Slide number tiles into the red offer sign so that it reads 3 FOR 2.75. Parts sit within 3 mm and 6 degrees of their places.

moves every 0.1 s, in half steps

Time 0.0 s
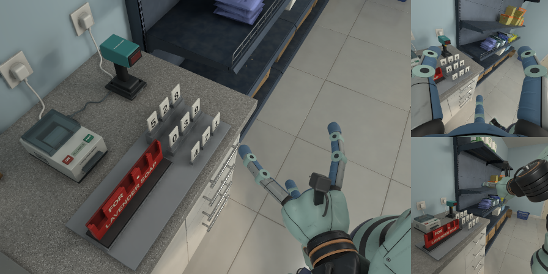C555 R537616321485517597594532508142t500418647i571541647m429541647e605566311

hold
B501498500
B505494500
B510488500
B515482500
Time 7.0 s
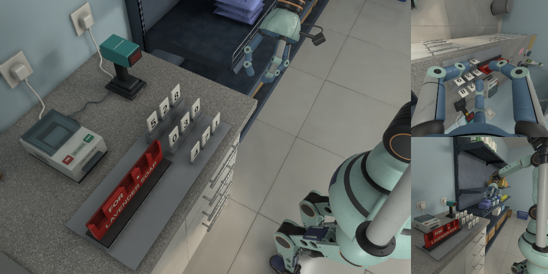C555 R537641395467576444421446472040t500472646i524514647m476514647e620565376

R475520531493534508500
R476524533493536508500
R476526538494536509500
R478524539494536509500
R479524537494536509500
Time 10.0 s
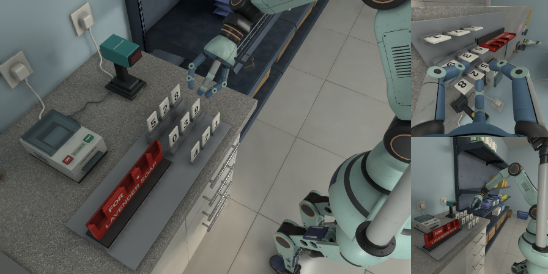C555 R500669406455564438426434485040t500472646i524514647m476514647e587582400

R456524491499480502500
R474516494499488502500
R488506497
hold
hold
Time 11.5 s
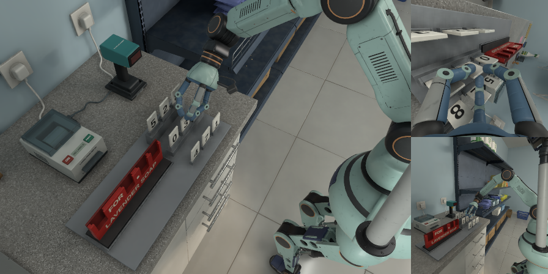C555 R492685397461563433429433477014t500484646i513508646m487508646e575591403

R498512495t500505500i496498500m504498500
Rt500505500i495497500m505497500
Rt500505500i495497500m501499500
Rt500505500i500500499
Rt500506500
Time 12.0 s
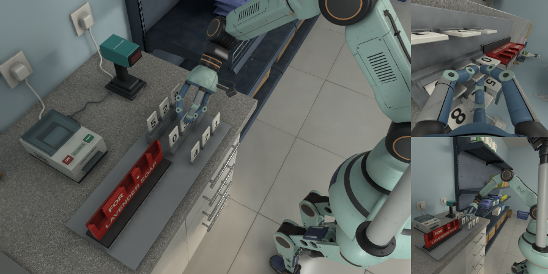C555 R492686397461564433429433477006t500490647i509504647m488507648e575592403

Rt500504498i493497497m508495496
Rt500511493i483491491m518489489
Rt500518488i475486483m527484481
Rt500520486i475486480m528483478
R500498500
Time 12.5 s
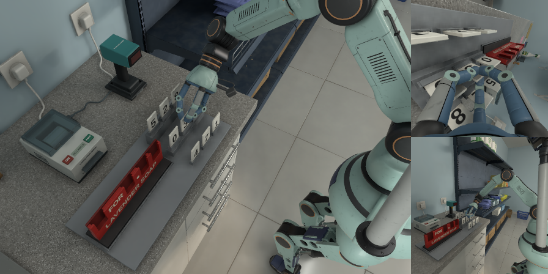C555 R492686397461564433429433477000t500493646i505502645m490506647e575592403

R500488500
R501476498
R504464484
R507458466
R496462440
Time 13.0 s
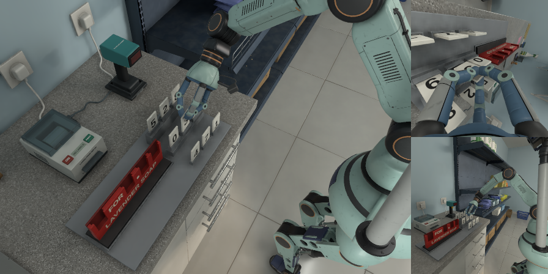C555 R492679393461564433429433477000t500493646i505502645m490506647e578587399

R480468421500502500500
R460476415
R449480417
R444482420
R442482419498502499500
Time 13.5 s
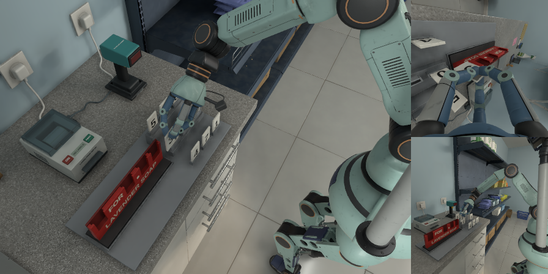C555 R481672371461564434429433478000t500493646i505502645m490506647e576585389

R444482420
R443482417
R444482420500502500500
R442482419
R444480420
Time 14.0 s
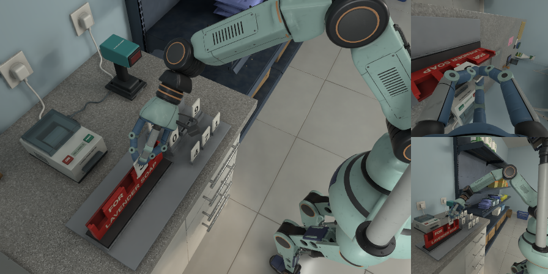C555 R465668349460564435428434479000t500493646i505502645m490506647e568589381

R443480417497502501500
R444480420
R445484422500502500500
R451490429500502500500
R459496441
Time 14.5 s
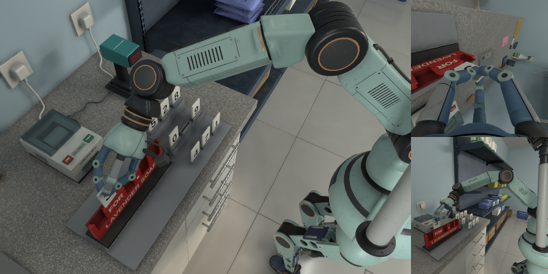C555 R450663327460564435427434480000t500493646i505502645m490506647e559597371

R471504458
R484512474
R494508489
hold
R500500500
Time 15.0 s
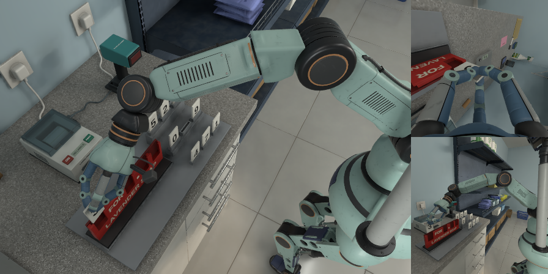C555 R446665321459564435427434480000t500493646i505502645m490506647e555601367

hold
hold
hold
R499502502503502499500
R496504500505502498500
R494504500508502497500
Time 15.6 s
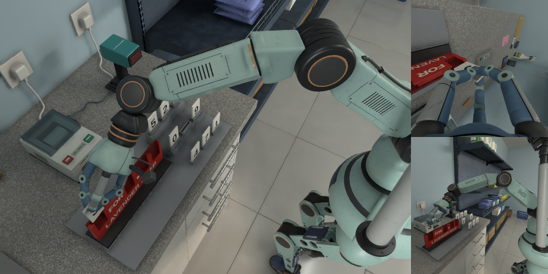C555 R445665321459566437427435479000t500493646i505502645m490506647e555602367

R494508498508502497500
R494508500508502497500
R496508500505502498500
R495506502503502499500
R495508502
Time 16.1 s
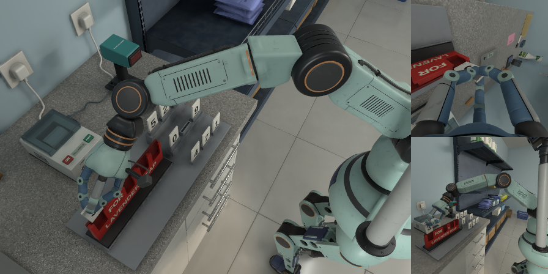C555 R443667321460570441425438478000t500493646i505502645m490506647e554603366

R496508500
R496510499
R498510499497500501500
R501512503494500504500
R502512505491500505500
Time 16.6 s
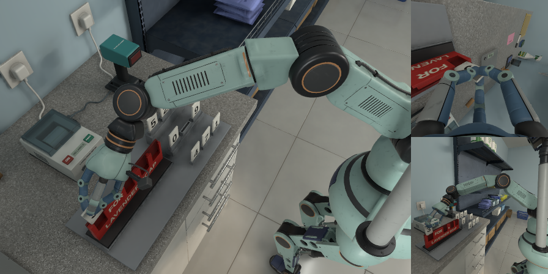C555 R443670321459568439426436479000t500493646i505502645m490506647e553604366

R504510506490500504500
R505510504491500505500
R503510503
R499510502
R500512500
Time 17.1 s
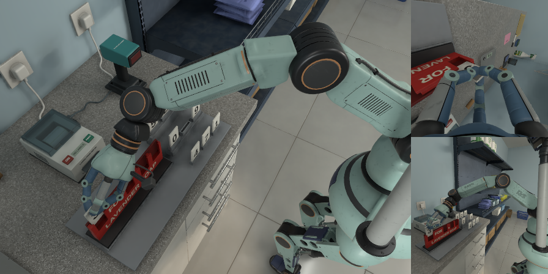C555 R444673322457563436428433482000t500493646i505502645m490506647e553604368

R500512500
R500512500
R500510500
R500510500
R500512500
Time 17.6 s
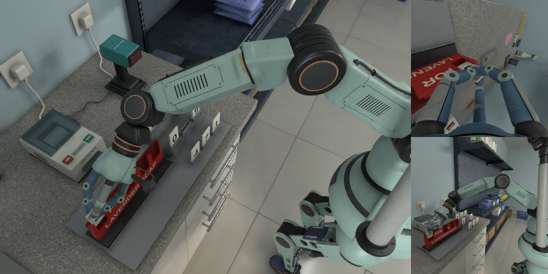C555 R444676322457563436428433482000t500493646i505502645m490506647e552605368

R500512500
R500510500
R500510500
R499510502
R499508502
